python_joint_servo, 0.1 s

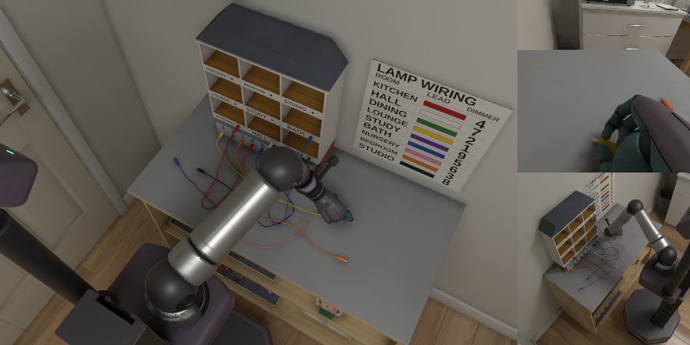R joints 19 67 17 87 93 -58 7, 585 -215 15, 43 -25 -87, -49 -87 0, 1, tips 17 34 106, 19 56 108, 7 45 62, -10 43 56, -22 41 51. Torso joints 734. Base. Camera -88 -370 1327, 43 30 -85, 51 -86 -5
arm.servo_j([0.333, 1.166, 0.292, 1.515, 1.620, -1.021, 0.129])
arm.gripper.move(0.001)
arm.move_thumb(0.017, 0.034, 0.106)
arm.move_index(0.019, 0.056, 0.108)
arm.move_middle(0.007, 0.045, 0.062)
arm.move_ring(-0.010, 0.043, 0.056)
arm.move_little(-0.022, 0.041, 0.051)
torso.move(0.734)
base.move(0.000, 0.000, 0.000)

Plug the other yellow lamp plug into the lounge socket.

arm.servo_j([0.324, 1.199, 0.285, 1.508, 1.621, -1.029, 0.169])
arm.gripper.move(0.000)
arm.move_thumb(0.019, 0.042, 0.102)
arm.move_index(0.021, 0.047, 0.103)
arm.move_little(-0.021, 0.041, 0.051)
